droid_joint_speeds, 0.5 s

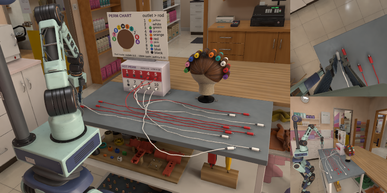R joints -42 31 -10 112 24 34 -69, 415 296 57, 2 17 -98, 99 -13 0, 12. Torso joints 318. Base. Camera -585 -711 702, 79 43 -43, 45 -89 -8

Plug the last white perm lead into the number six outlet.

[-0.04, -0.05, -0.25, -0.08, 0.02, 0.10, 0.55, 1.00, 0.000, 0.000, 0.000, 0.000]
